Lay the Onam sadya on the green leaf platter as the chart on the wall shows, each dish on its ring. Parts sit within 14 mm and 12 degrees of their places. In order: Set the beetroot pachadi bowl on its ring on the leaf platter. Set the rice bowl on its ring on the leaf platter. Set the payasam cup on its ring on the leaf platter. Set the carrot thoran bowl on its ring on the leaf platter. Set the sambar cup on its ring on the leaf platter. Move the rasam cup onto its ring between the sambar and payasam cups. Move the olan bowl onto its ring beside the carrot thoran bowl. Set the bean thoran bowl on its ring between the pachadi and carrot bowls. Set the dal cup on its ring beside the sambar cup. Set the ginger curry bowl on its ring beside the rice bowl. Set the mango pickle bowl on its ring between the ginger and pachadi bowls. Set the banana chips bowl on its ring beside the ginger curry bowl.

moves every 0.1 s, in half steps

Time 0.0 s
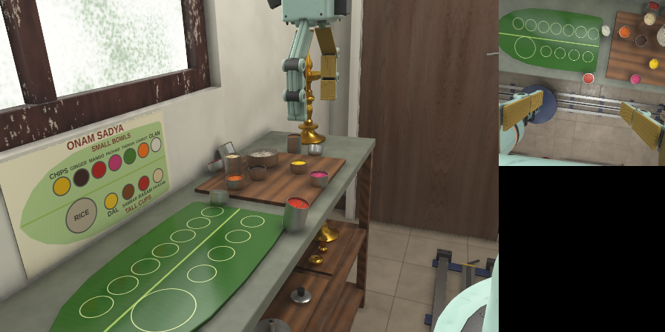C519 R530538442500600500545500589176e541362369

hold
B500496500
B500487500
B500474500
B500461500
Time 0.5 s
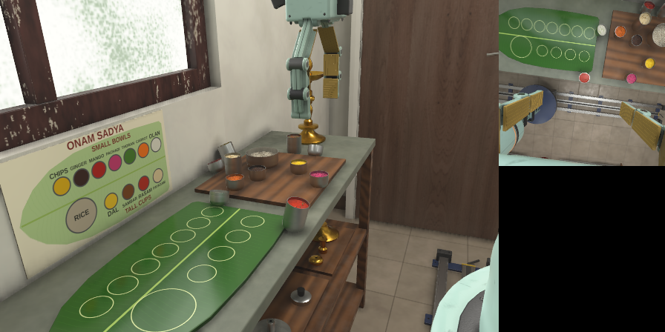C519 R533538448500600501545499589176e544362373

B500450500
B500443500
B500438500
B500438500
B500440500
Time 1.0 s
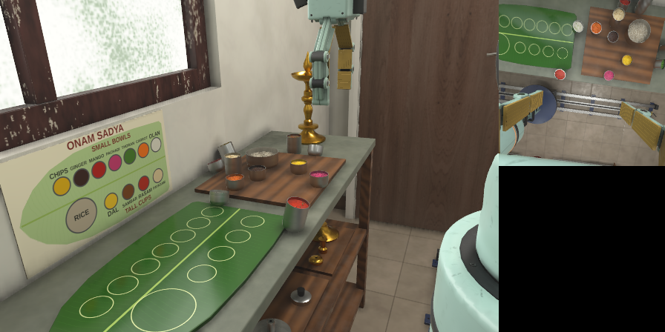C519 R547539475500600500545500589176e557362399

B500446500
B500454500
B500465500
B500478500
hold
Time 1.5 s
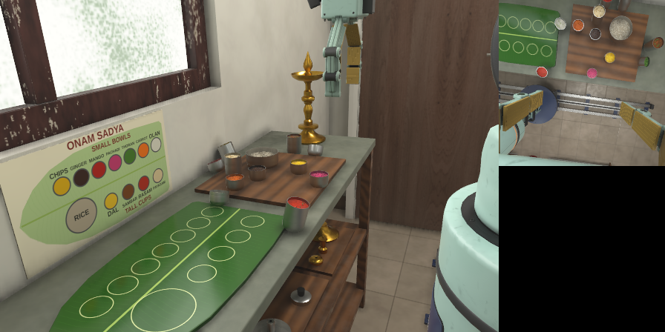C519 R556539492500600499545501589176e567362418

hold
hold
hold
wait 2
R500502500
R500508500e500508500
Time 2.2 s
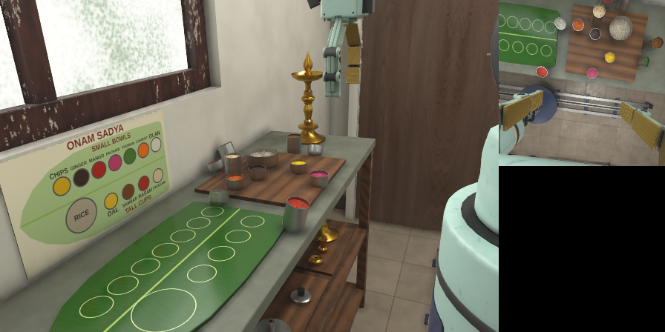C519 R555539491500600500545500589176e566362418

R500520500e500520500
R500534500e500534500
R500546500e500544502
R500556500e499550506
R500554500e499550506
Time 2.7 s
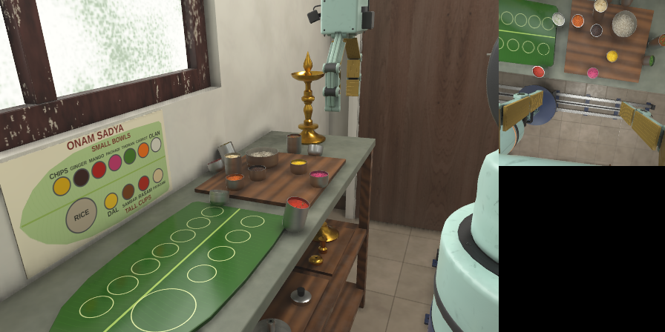C519 R555548491500600500545500589176e566371419

R500548500e500546502
R500542500e500542498
R500542500e500542498
R500544500e500544500
R500542500e500542500
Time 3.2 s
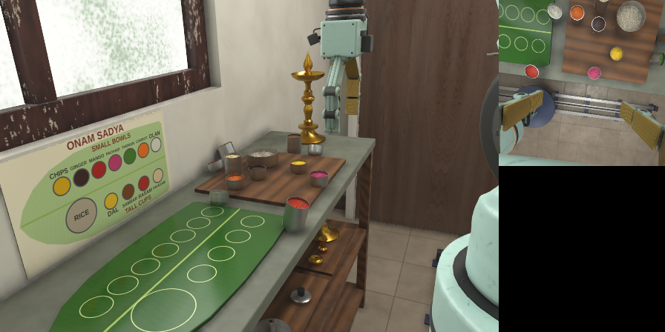C519 R555560491500600500545500589176e566382420

R500542500e500542500
R500540500e500542498
R500542500e500544498
R500544500e500546500
R500542500e500544500
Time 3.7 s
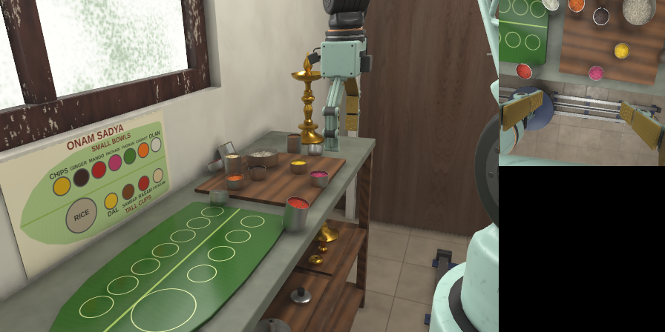C519 R555571491500600500545500589176e566393419

R500534500e501540494
R500522500e501530490
hold
hold
hold
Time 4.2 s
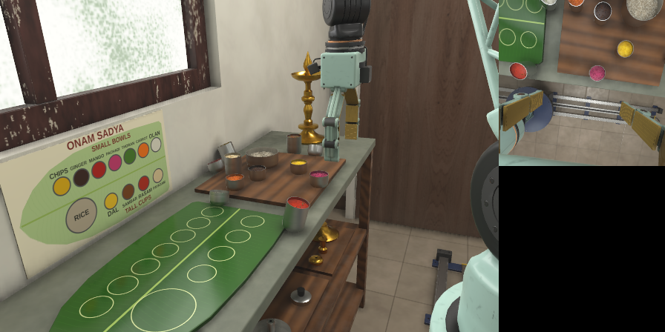C519 R555576491500600500545500589176e567399418

hold
hold
R493506511500500500460
R482510527500500500460
R466520551500500500460
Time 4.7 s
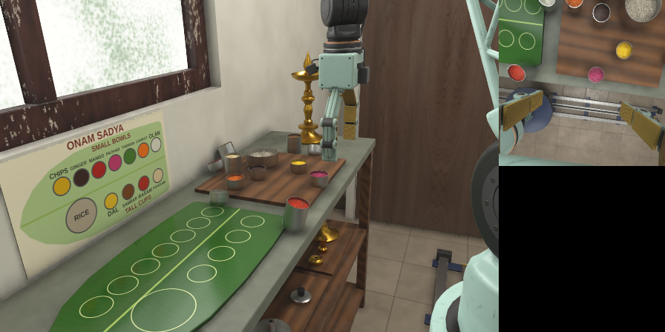C519 R554577494500600500545500589176e566401420

R456528567
R456536569500500500460
R465536557502500500460
R477530536504500502460
R489524517504500502460
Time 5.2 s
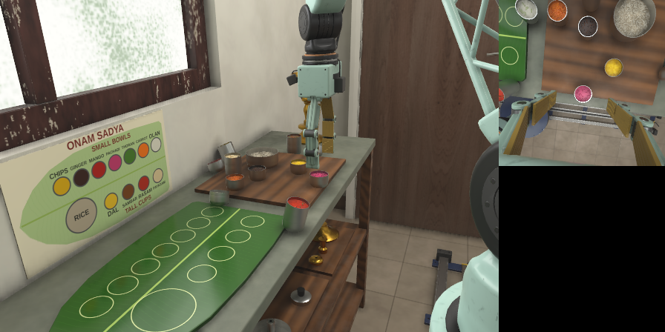C519 R544585508501600498545501589119e559410434

R497512506504500502460
R500506502502500502470
R502500500
R500500500502500500500
hold
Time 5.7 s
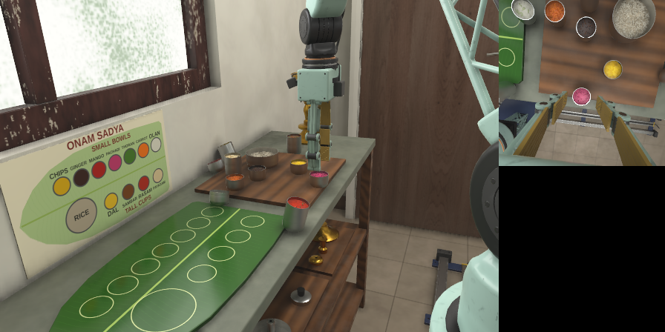C519 R544586509500600500545500589075e559411435

R500500500
R502502500
R500514500
R500530500
R500546500
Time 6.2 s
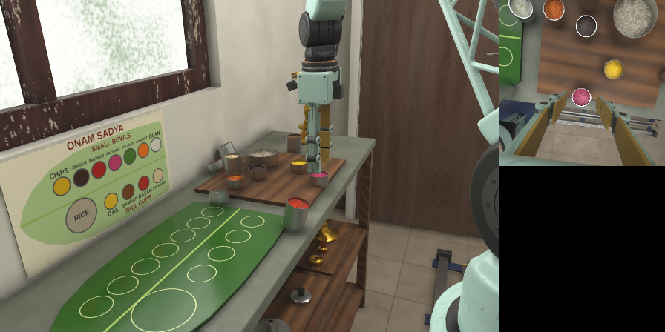C519 R544589509500600500545500589075e559412437

R500550498500500500490
R500540498
R500526498
R500512500
hold
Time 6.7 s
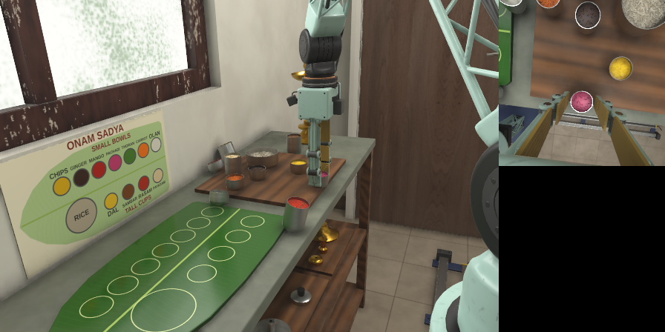C519 R544598509500600500545500589065e558417442

hold
R500498500500500500479
hold
hold
hold
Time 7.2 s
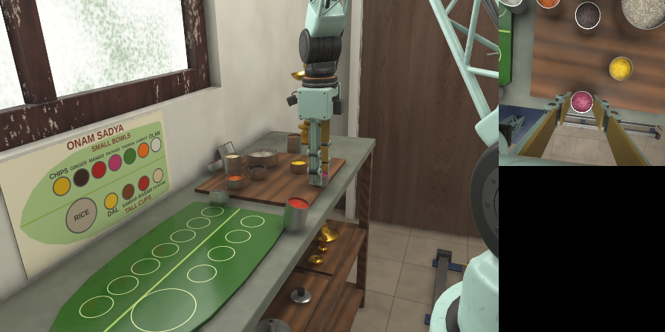C519 R544598509500600500545500589051e558417442

hold
R500494500
R500486500500500500490
R500470500
R500460500
R500462500
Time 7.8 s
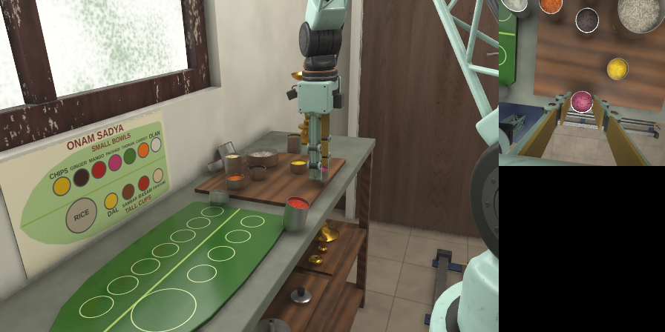C519 R544592509500600500545500589051e558414439

R500474500
R500488500
hold
hold
hold
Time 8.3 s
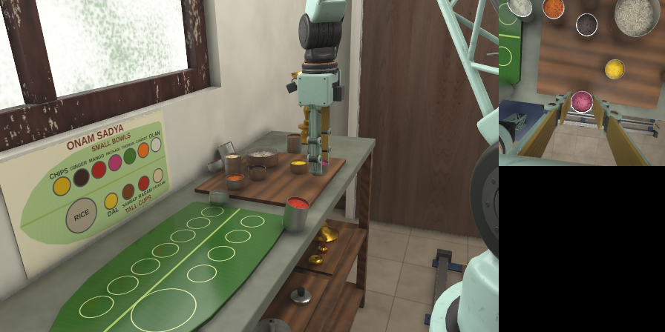C519 R544589509500600500545500589050e559412437

R496484498
R491468493
R470452475
R447448459
R427450442
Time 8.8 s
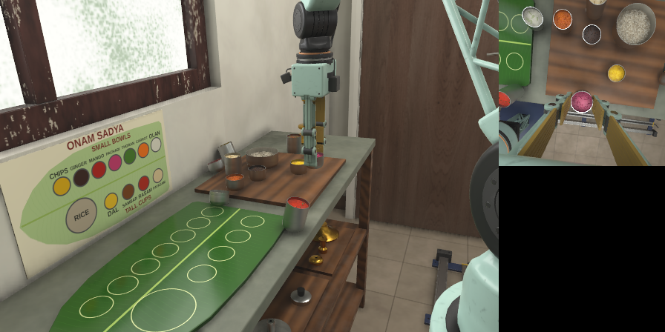C519 R538581504500600500545500589050e557407429

R415462433
R410476428
R408484426
R406490426
R406492426
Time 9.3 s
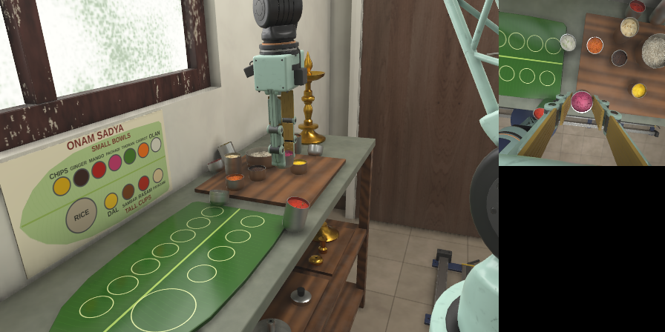C519 R516574486502600501545498589050e546401414

R406492426
R406494426496498504500
R406494426
R406496426
R404498426
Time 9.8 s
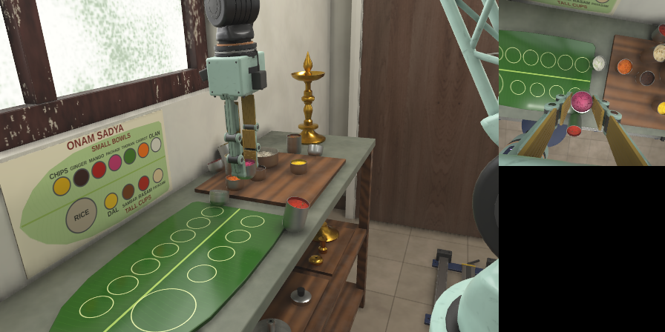C519 R492573467502600501545498589050e534398403

R404502426
R406508426
R406512426
R406522428
R408530430
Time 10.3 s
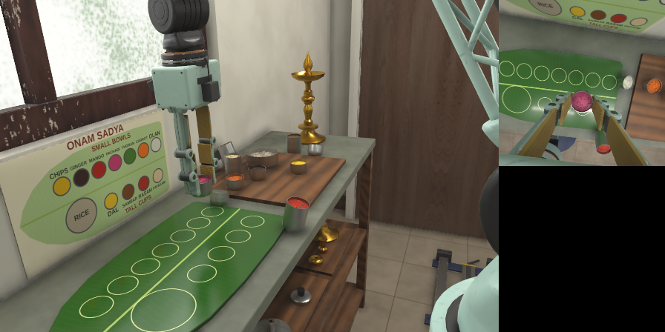C519 R468575448502600501545498589050e521400395

R415546435
R427558442
R445570457
R466572473
R483566489
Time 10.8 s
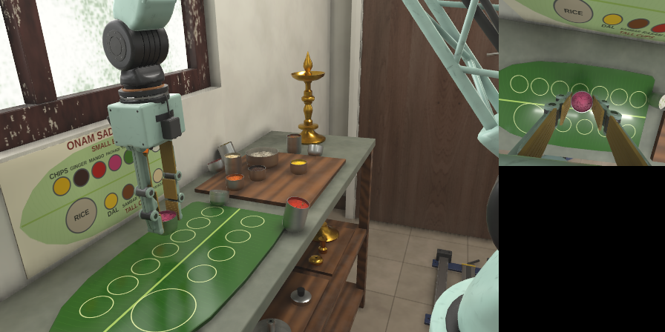C519 R452590435502600500545499589050e504408395

R494554497
R500538500
R500524500
R500512500
R500506500502498500514
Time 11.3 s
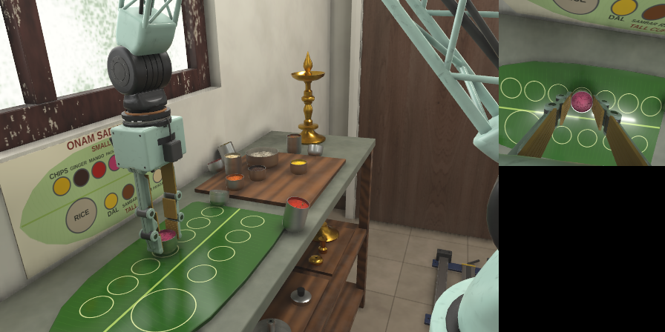C519 R451599435500600500545500589050e499412399

hold
R500500500500500500500
hold
hold
hold
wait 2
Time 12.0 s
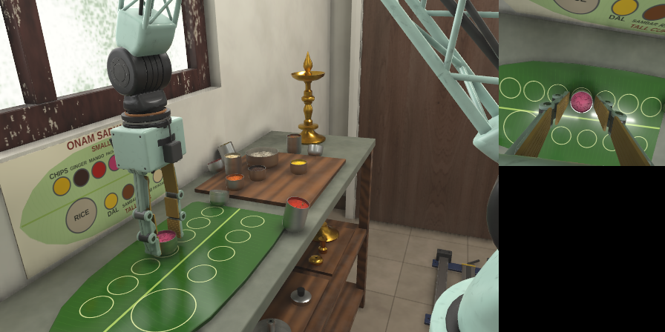C519 R451599435500600500544500590065e499412399

R500486500
R502468502
R509442517
R517428536500500500540
R531428563500500500540
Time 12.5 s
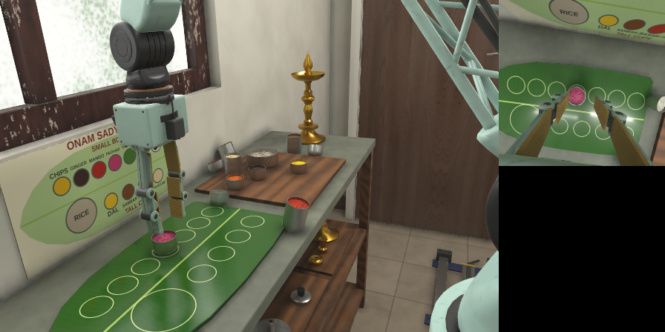C519 R453586440500600500544500590065e506407396

R539440586500500500540
R545458602498500498540
R549470607500500498540
R551480611500500498532
R551486609502502498500
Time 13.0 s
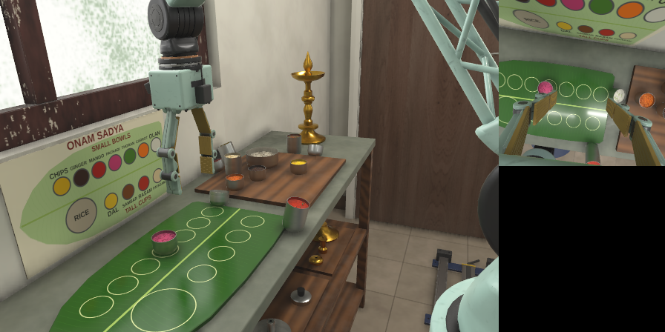C519 R465577466499600498544502590127e518405405

R549490611
R551494611
R553496613
R551500611
R551502611
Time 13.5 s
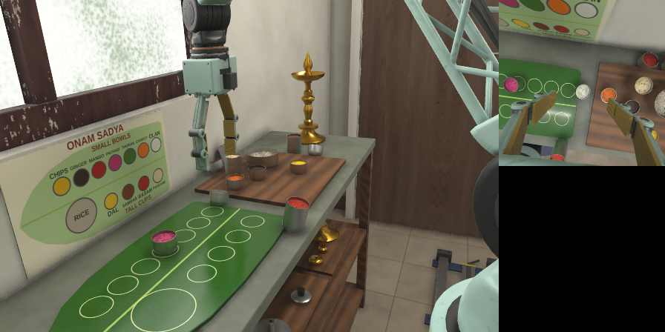C519 R478575494499600498545502589127e525410420

R551502613
R553502611
R551502611
R551502611
R551502611
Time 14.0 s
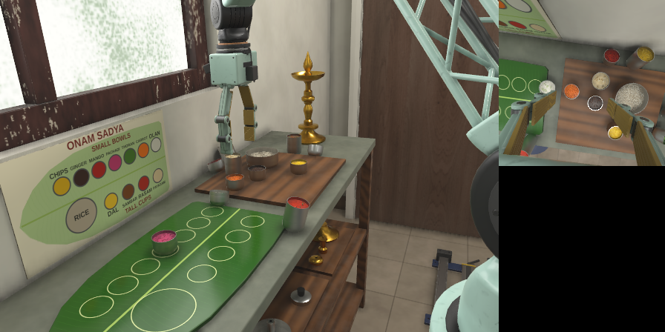C519 R491575522499600498545502589127e531419436

R551504611
R549506611
R549514609
R547522602
R539534586
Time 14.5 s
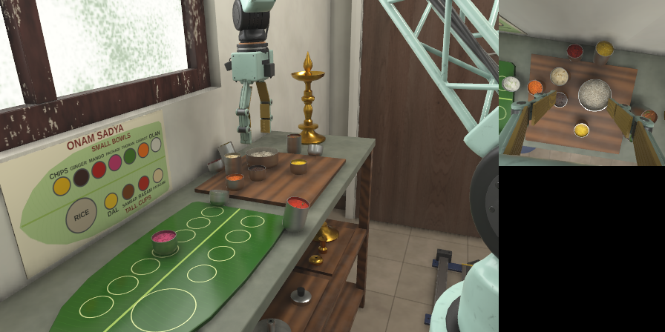C519 R503578549500600498545502589127e537432453

R529542563
R515540533
R507530517
R500516504
hold
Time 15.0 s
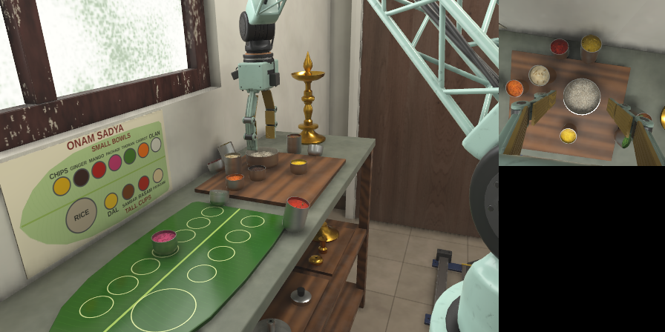C519 R506585555500600499545501589127e538440460

hold
R500500500
R500502500
R500510500
R500520500
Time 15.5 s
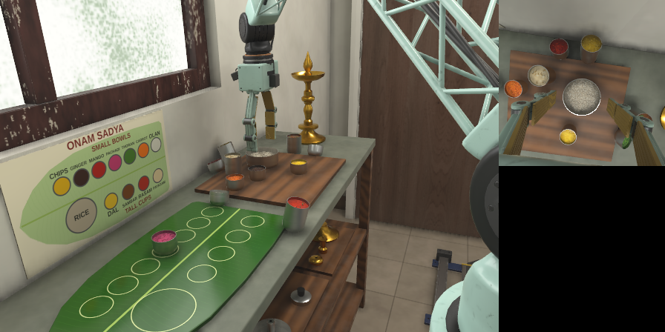C519 R506586555500600500545500589127e538440460

R500536500
R500546500
R500546500
R500536500500502500489
R500522500
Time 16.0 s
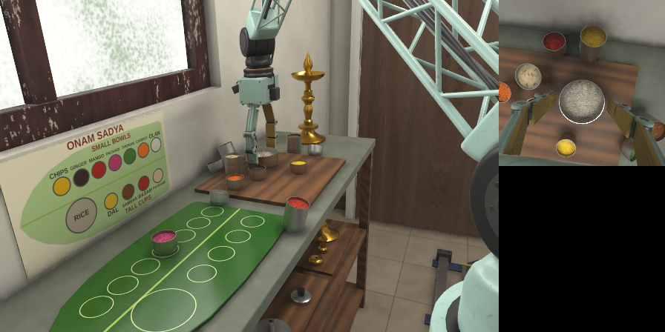C519 R506596555500600499546500589127e537444463

R500516500
hold
hold
hold
R500500500502500500480
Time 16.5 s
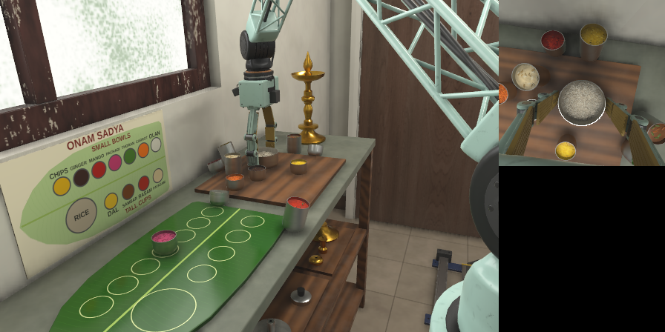C519 R506598555500600500546500589113e537445464

hold
hold
hold
R500494500
R500486500
R500468500500500500490
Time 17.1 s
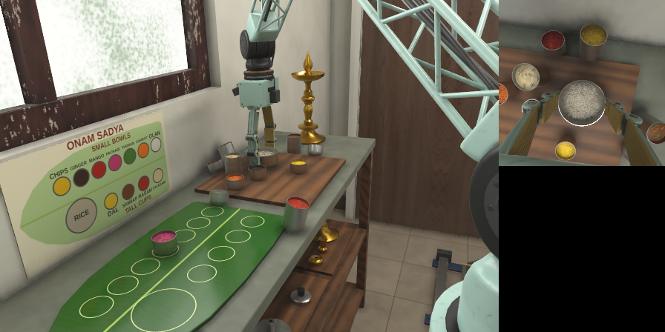C519 R506597555500600500546500589103e537444463

R500450500
R500430500
R500418500
R500426500
R500448502
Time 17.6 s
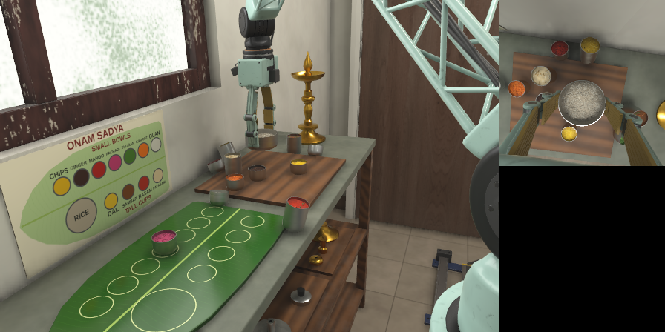C519 R506580555500600501546499589103e539437458

R500472500
R500488500
hold
hold
R497486494
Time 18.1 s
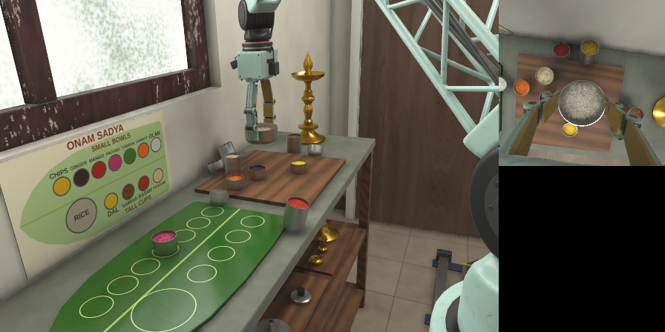C519 R506577555500600500546500589103e539436457

R494474481
R486468453
R478474424
R472486399
R469494389
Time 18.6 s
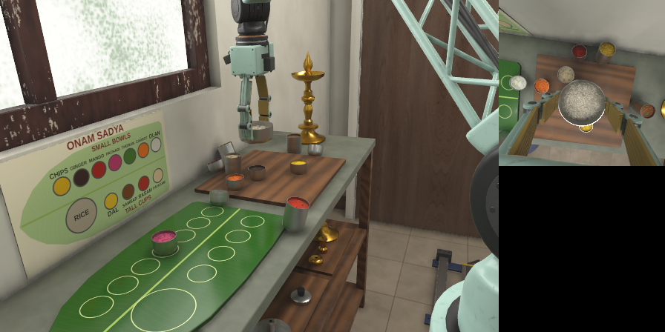C519 R501572538500600502546498589103e538425446

R468502385496498500500
R468502385494498499500
R468502385
R468502385
R468502385
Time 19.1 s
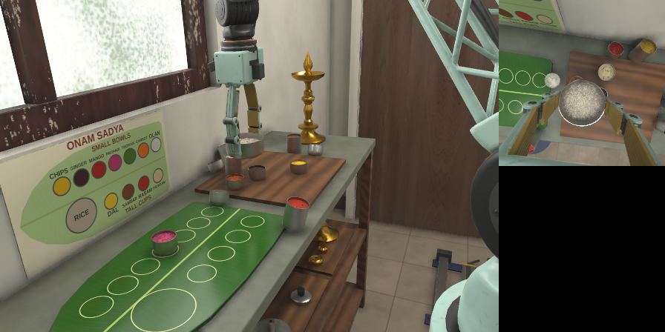C519 R493573509500600502545498589103e534413429

R468504385
R470504387
R468504387
R468504387
R468504385
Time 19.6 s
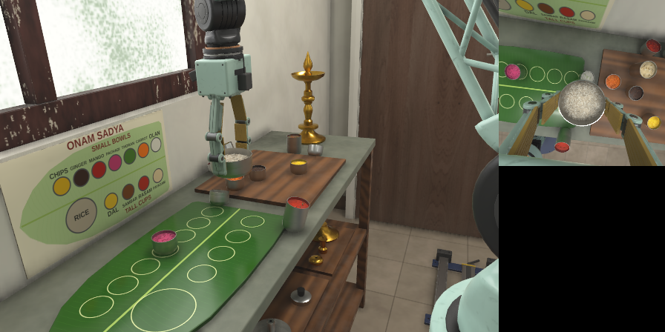C519 R485575480500600502545498589103e530404413

R467504387
R468502387
R466504387
R468502385
R466504385
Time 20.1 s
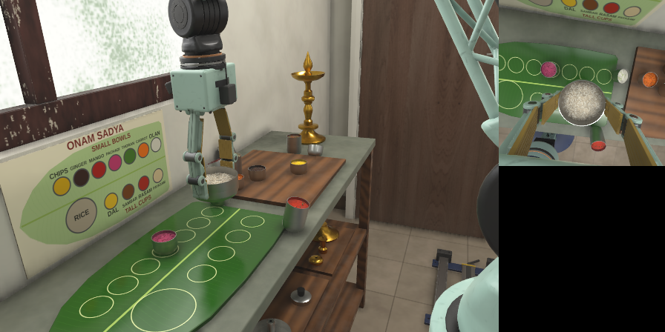C519 R477576450501600502545498589103e526399397

R468504385
R466504387496498502500
R468504387
R468506387
R468512387
